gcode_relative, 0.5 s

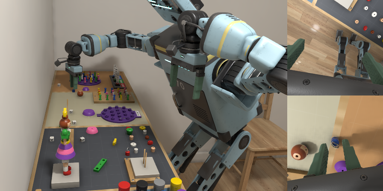R 432 -552 35, 0 0 -100, 13 -99 0, 28. L 321 244 280, 0 0 -100, 0 -100 0, 110. Base. Camera 892 926 576, -49 -80 -35, -86 50 8

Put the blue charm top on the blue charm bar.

T1 G91 G1 X0.1 Y-0.2 Z-17.2
